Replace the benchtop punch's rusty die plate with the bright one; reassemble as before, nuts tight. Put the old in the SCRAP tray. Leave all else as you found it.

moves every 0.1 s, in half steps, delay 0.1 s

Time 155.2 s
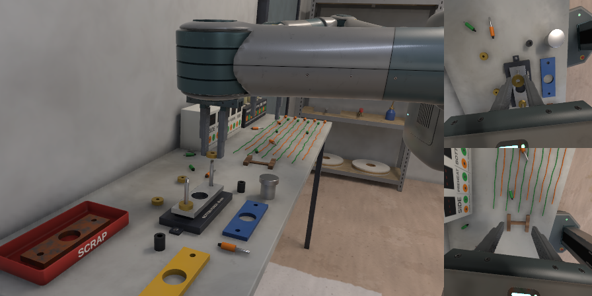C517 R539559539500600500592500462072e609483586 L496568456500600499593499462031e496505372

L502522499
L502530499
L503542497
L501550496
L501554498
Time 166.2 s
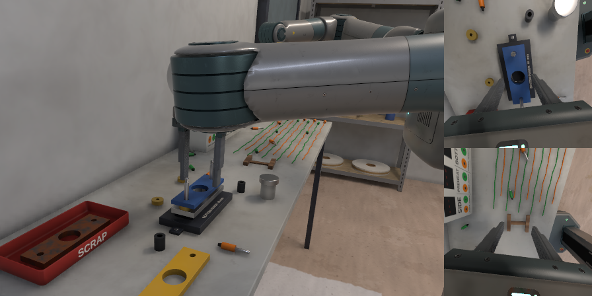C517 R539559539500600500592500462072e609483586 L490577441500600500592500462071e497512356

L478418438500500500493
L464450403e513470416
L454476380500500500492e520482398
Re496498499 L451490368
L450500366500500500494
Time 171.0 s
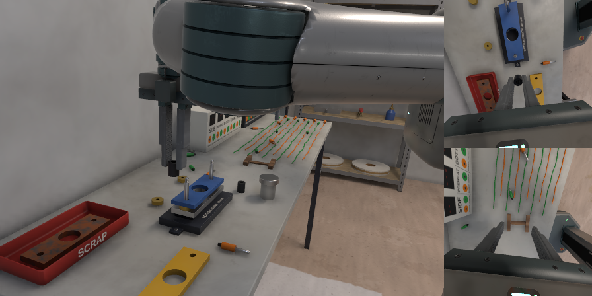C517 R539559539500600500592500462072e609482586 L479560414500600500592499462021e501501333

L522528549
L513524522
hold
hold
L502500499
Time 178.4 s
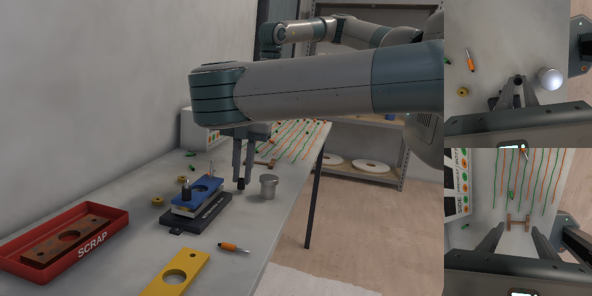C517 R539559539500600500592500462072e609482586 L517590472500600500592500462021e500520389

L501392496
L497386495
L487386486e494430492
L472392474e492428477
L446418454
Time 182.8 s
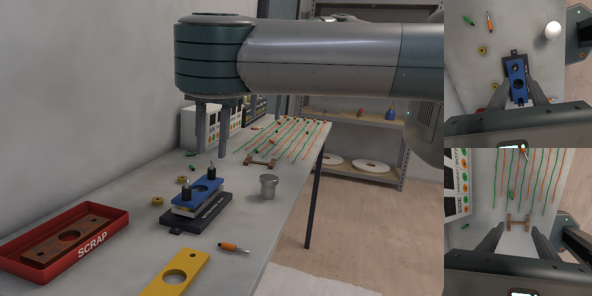C517 R539559540500600500592500462072e609482586 L495565448500600500592500462051e496504365

L480494362500500500505
L482498362
L482500362499500498506
L482500362
L480498362498500499505e545498382
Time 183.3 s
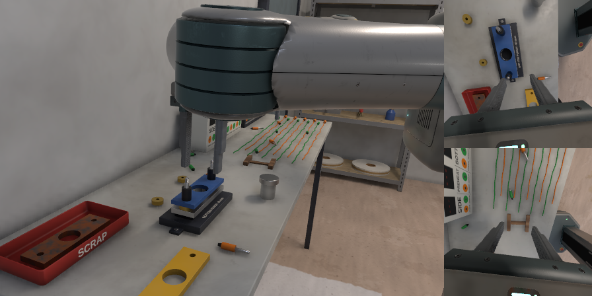C517 R539559539500600500592500462072e609483586 L490564420500600500592500462062e500504338

L482498362500500500500e549496383
L482498362500500500506e556494387
L482502362
L480508368500500500504
L484532377
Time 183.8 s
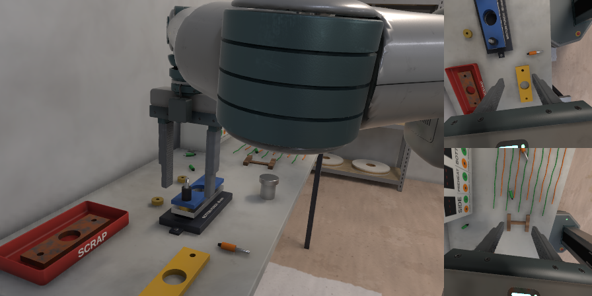C517 R539559539500600500592500462072e609482586 L485564392500600501592500462077e510504313

L488558401
L491582433
L496592462
L498584483
L500558494
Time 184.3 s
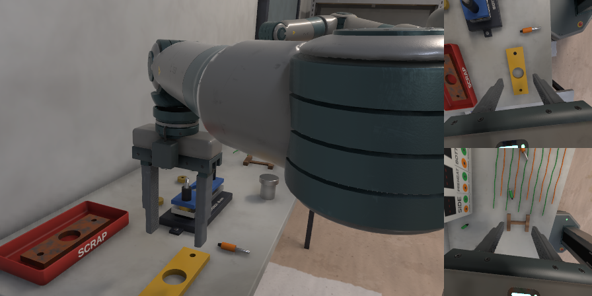C517 R539559539500600500592500462072e609482586 L483578375500600500592500461077e520509299

L501530498
hold
hold
hold
L504514501500500500497
L504532501500500500495
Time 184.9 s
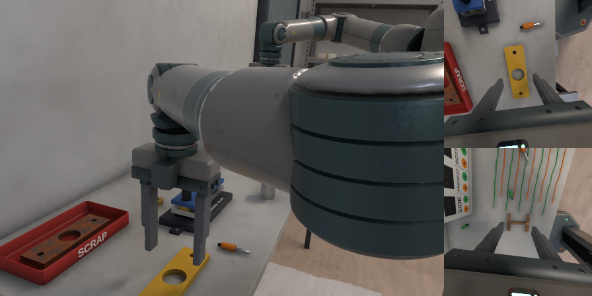C517 R539559539500600500592500462072e609482586 L483584375500600500592500462077e521513299

L504552501
L502560501
L502558501
L502548501
L502530501
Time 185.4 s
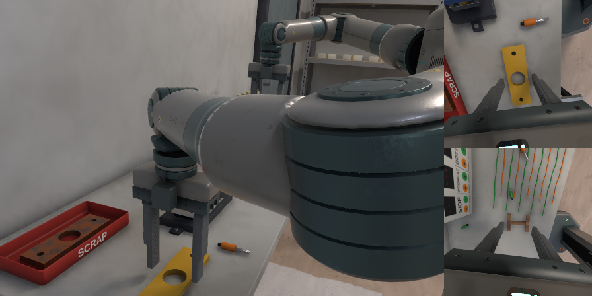C517 R539559539500600500592500462072e609482586 L483594375501600500592500462072e521517300

hold
hold
hold
L502498499500500500460
L502498499500500500460
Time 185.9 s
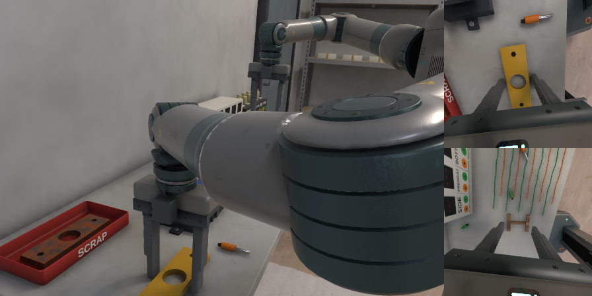C517 R539559539500600500592500462072e609482586 L483598375500600500592500462072e521519300

L502498499500500500460
L502498499500500500490
L502498499500500500490
L502498501500500500490
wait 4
L501478498
L501452498
L500416500
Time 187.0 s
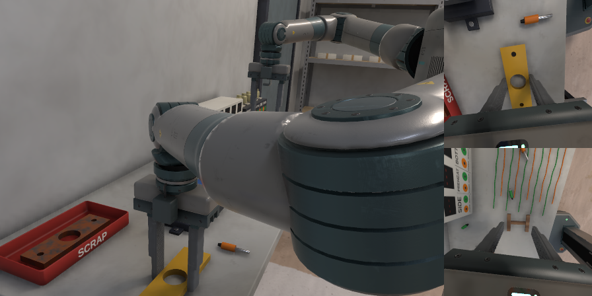C517 R539559539500600500592500462072e609482586 L483597375501600500592500462056e521519300

L501390502
L503372505e489444503
L503370511e485446510
L504376530e474448526
L508390556e463458544
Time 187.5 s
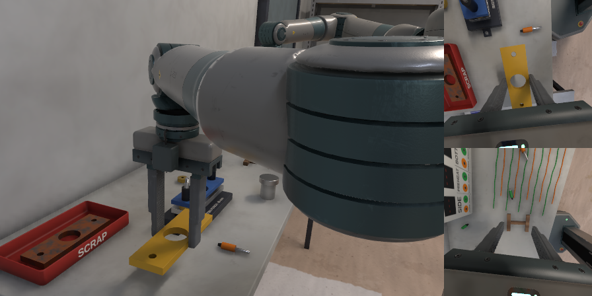C517 R539559539500600500592500462072e609482586 L483575376500600500592500462056e520510299

L511424590e448472569
L512454615e438484591
L514482630e433492610
L514490637
L514494637
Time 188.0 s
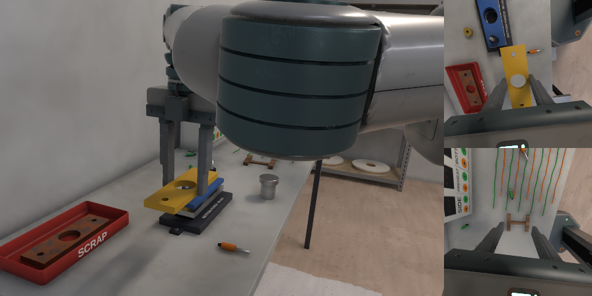C517 R539559539500600500592500462072e609481586 L485564396501600500592499462056e510505313

L516492637
L517492635
L517494635
L514498630
L514504622e477504616
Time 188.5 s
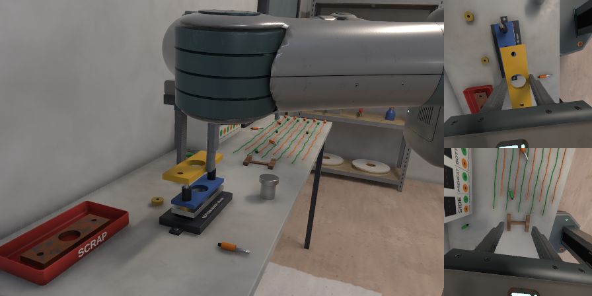C517 R539559539500600500592500462072e609482586 L488564425501600500592499462056e500505339

L512516592e485508591
L509524558e492510558
L505520526
hold
hold
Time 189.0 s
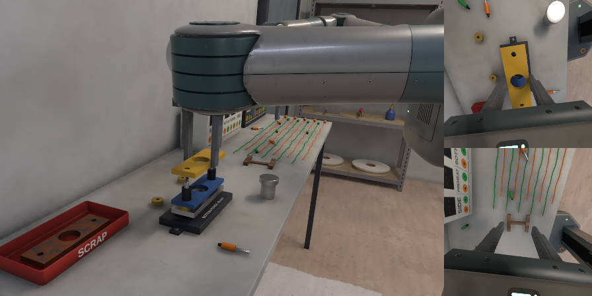C517 R539559539500600500592500462072e609482586 L490568441500600500592500462056e497507356

hold
hold
L502502499
L503512497
L503522497
L503526497
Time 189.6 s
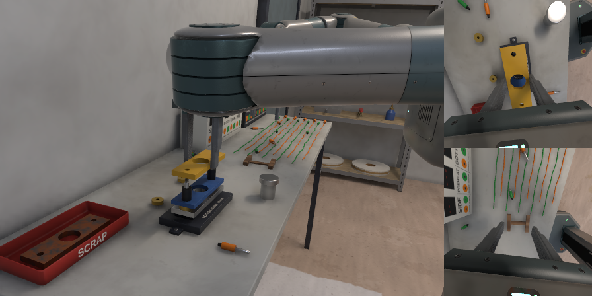C517 R539559539500600500592500462072e609482586 L490569441500600500592500462056e497508356

L502528499
L502524499
L502514499
hold
hold
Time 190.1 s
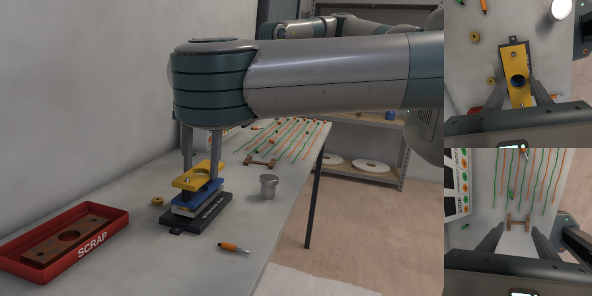C517 R539559539500600500592500462072e609482586 L490576441500600500592500462056e497511356

hold
L502500499500500500516
hold
hold
L501500496
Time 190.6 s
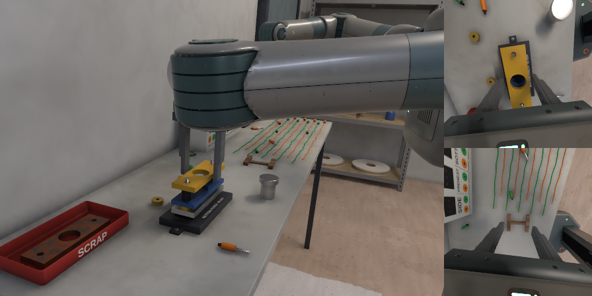C517 R539559539500600500592500462072e609482586 L490576441500600500592500462072e497512356

L501496496
L501476496
L504454499
L526436511
L553434525
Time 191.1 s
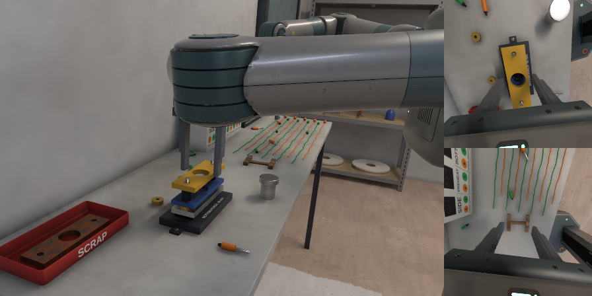C517 R539559539500600500592500462072e609482586 L490572441500600500592500462072e497510356

L584450542
L607472554
L620488562
L626496563500500500503e501498587
L628498564e505496597
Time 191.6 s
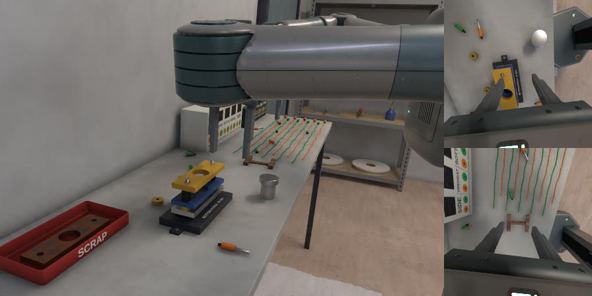C517 R539559539500600500592500462072e609482586 L509564451500600500592500462072e496506366

L626504563
L613524556
L593548546
L562562530
L535560516
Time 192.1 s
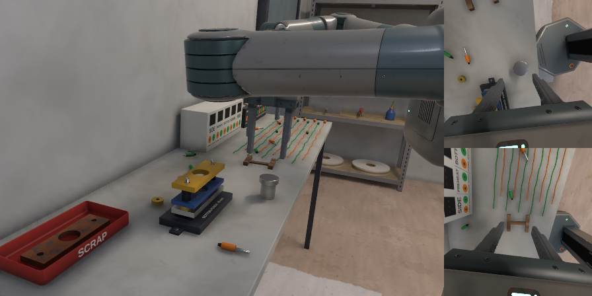C517 R539559540500600500592500462072e609481586 L532569463500600500592500462075e498508385

L515542504
hold
hold
hold
hold
L499518498500500500494
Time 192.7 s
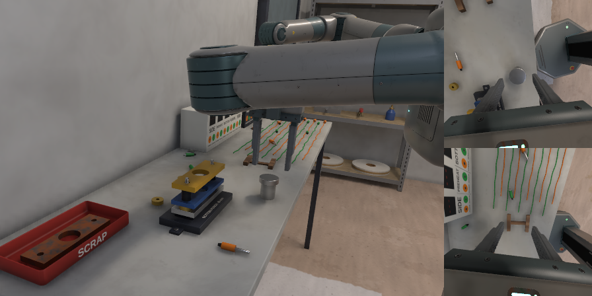C517 R539559539500600500592500462072e609481586 L535576464500600500592500462075e499514388

L499540498500500500493
L499556498
L501556498
L501538498
hold
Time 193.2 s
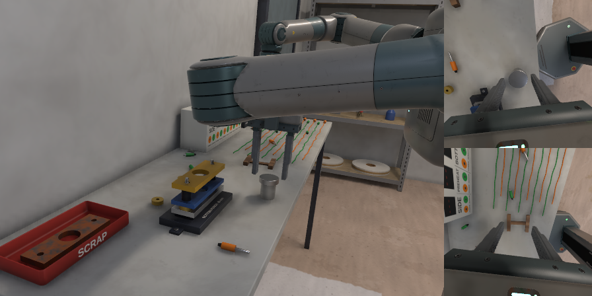C517 R539559539500600500592500462072e609481586 L534584465500600500592500462068e500519387

hold
hold
L502498499500500500460
L502498499500500500460
L502498499500500500460
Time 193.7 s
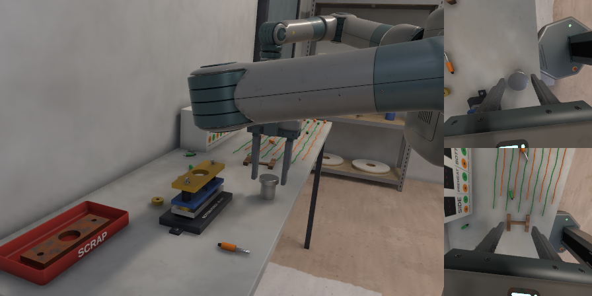C517 R539559539500600500592500462072e609481586 L534586464500600500592500462063e500520387

L501498498500500500490
L501498498500500500490
L501498498500500500490
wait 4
L501478498
L501454498
L502418499
L502394499
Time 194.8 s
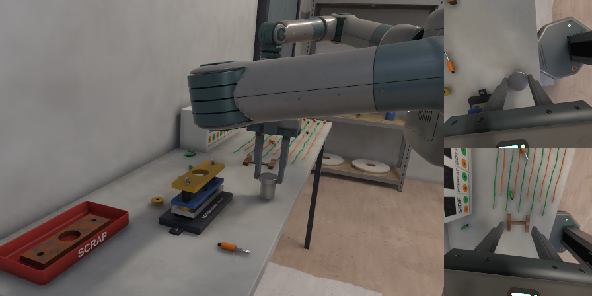C517 R539559539500600500592500462072e609481586 L534586464500600499592499462051e500519387

L501376496
L494372492
L476378483
L454392473
L425424457
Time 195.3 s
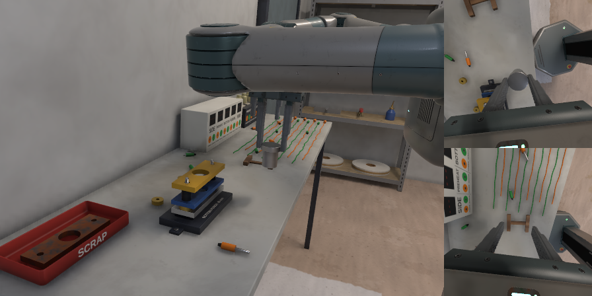C517 R539559539500600500592500462072e609481586 L533561464500600499592499461051e498504387

L401454444
L387480436
L382490432
L382494430
L384496433e500500423
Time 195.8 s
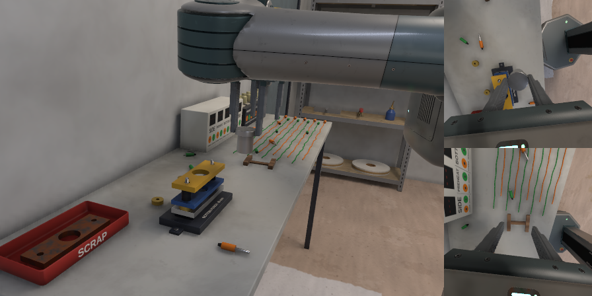C517 R539559539500600500592500462072e609481586 L513552454501600500592499461051e496499372

L389506436e502504432
L402518442e503508443
L432532459
L465540476
L489530493
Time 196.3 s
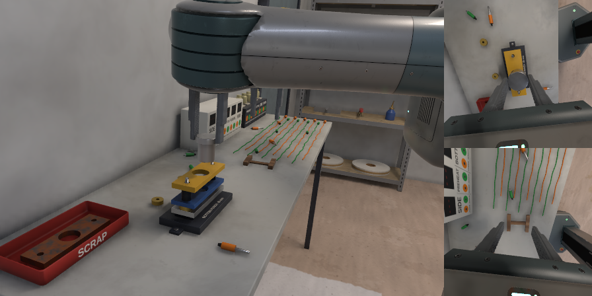C517 R539559539500600500592500462072e609482586 L491555441501600500592499462051e496501358

hold
hold
hold
hold
hold
L503502497
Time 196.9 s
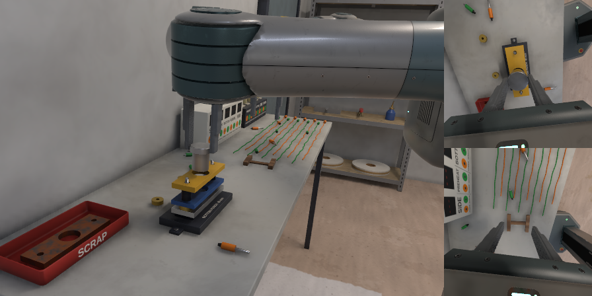C517 R539559539500600500592500462072e609482586 L489560441500600500592500462051e497503357

L505512497
L505522497
L503528497
L503540497
L502548499
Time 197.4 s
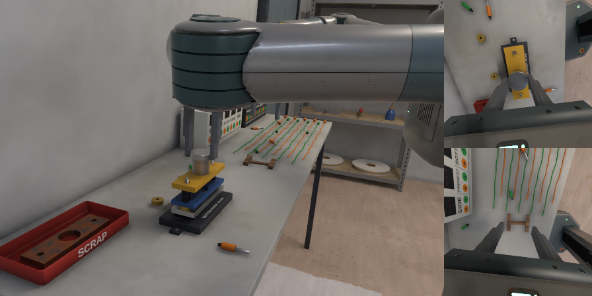C517 R539559539500600500592500462072e609482586 L490564441500600500592500462051e497506357

L502546499
L502536499
hold
hold
L503496497
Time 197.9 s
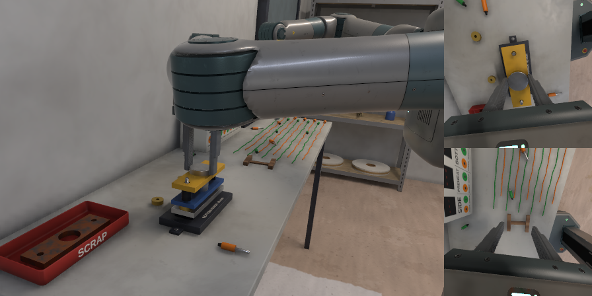C517 R539559539500600500592500462072e609482586 L490573441500600500592500462051e497511357

hold
hold
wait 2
L501500498500500500517
hold
hold
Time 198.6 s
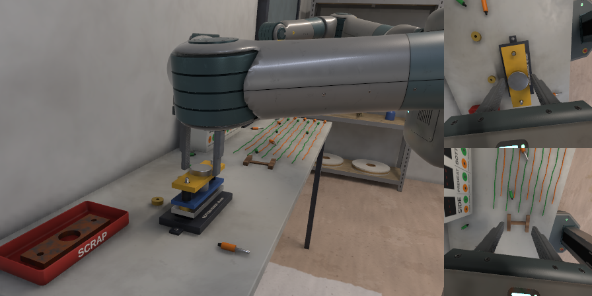C517 R539559539500600500592500462072e609482586 L490573441500600500592500462068e497511356

hold
L502496499
L502480499
L498460499500500500495
L472450503
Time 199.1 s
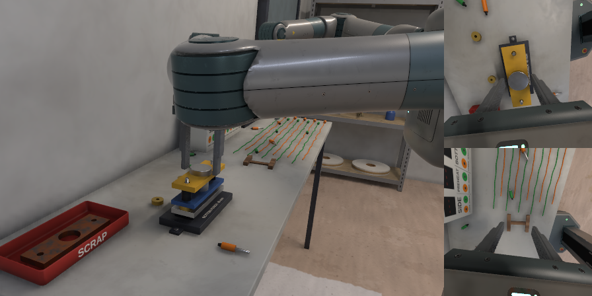C517 R539559539500600500592500462072e609482586 L490572441500600500592500462068e497511357

L442452509500500500493
L410466517
L395486521500500500495e497480543
Re494498498 L397520522
L408550516
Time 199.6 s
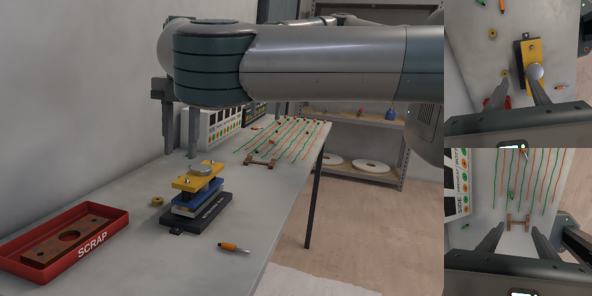C517 R539559539500600500592500462072e609482586 L475565444501600499592499461051e496506362

L435576509
L462590504
L481584501
L494568498501500502500
L499540498
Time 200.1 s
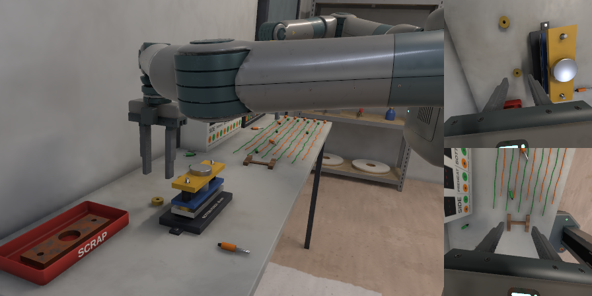C517 R539559539500600500592500462072e609481586 L464580446501600499592499461051e497512368

L502518499
hold
L502500499
hold
hold
L501514498500500500496
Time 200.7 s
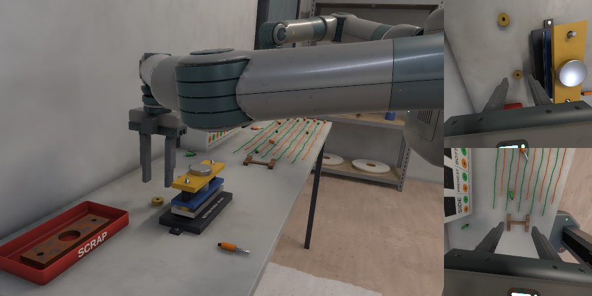C517 R539559539500600500592500462072e609481586 L464584446500600500592500461051e497515368

L502530499500500500493
L502550499
L502560499
L502558499
L502548499
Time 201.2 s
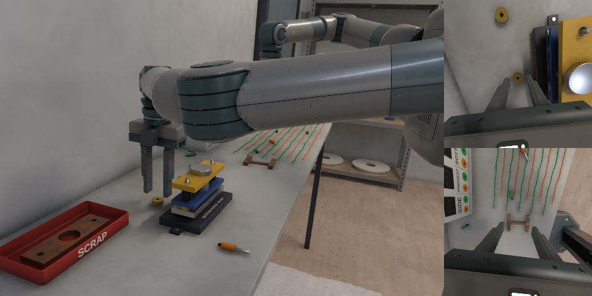C517 R539559539500600500592500462072e609481586 L464592447500600499592499462044e498519369

L502530499
hold
hold
hold
L501498498502500501460
L501498498500500500460
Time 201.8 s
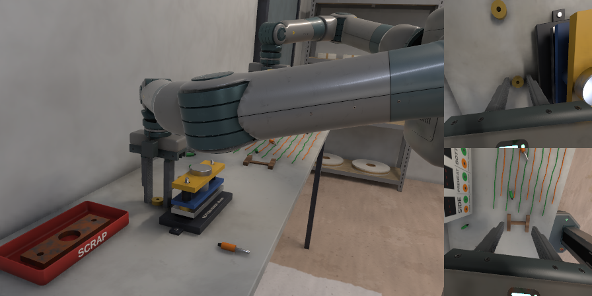C517 R539559539500600500592500462072e609481586 L464598447500600500592499462044e498523369

L501498498500500500460
L501498498500500500490
L501498498500500500490
L501498498500500500490
hold
hold
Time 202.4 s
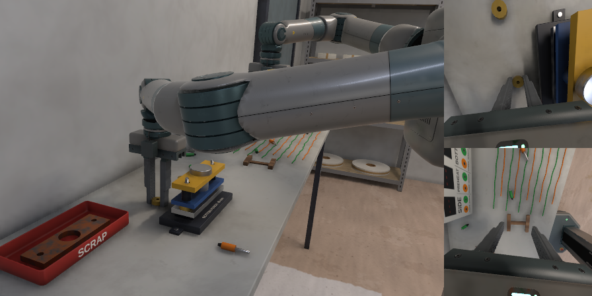C517 R539559539500600500592500462072e609481586 L464598447501600499592499462027e499523369

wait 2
L503476497
L503450497
L502418499
L502396499500498500500
L502380499500496500500e492436500
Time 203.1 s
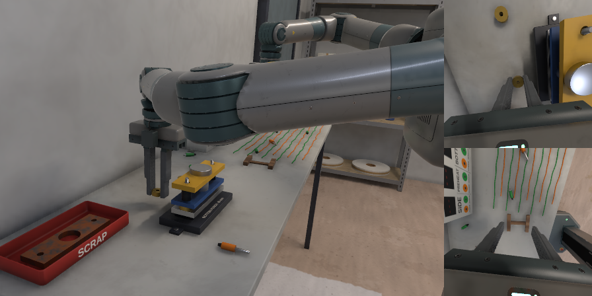C517 R539559539500600500592500462072e609481586 L464590447500600500592500462027e498520369

L504376495500490500500e492432498
L509380490500468500500e493432494
L513392483500442500500
L521424477500412500500
L524458471500390500500
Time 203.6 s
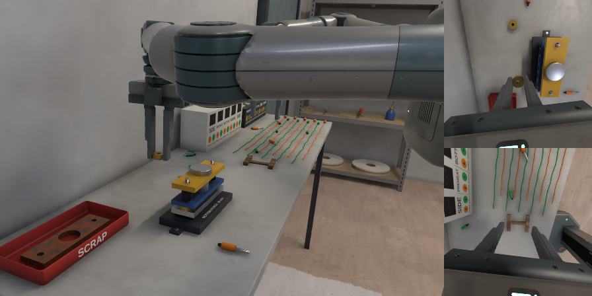C517 R539559539500600500592500462072e609481586 L465566445500600500598500482027e496506367

L527486470500378500500
L527496468500372500500e502510471
L527498468501370498500e503508466
L529498469501370498500e503504466
L529498469500370500500
